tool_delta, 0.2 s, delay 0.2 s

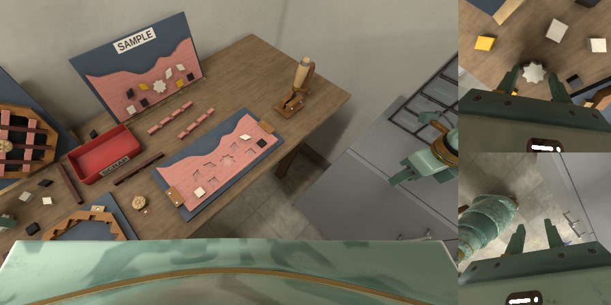R 432 473 197, 0 100 -1, 95 1 30, 38. L -612 563 110, 0 100 0, 99 0 -14, 58. Base. Head 0 60. Camera 586, 0 87 50, 100 0 0

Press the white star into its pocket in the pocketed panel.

R500500500500500500501 L500500502500500500500 B500500500
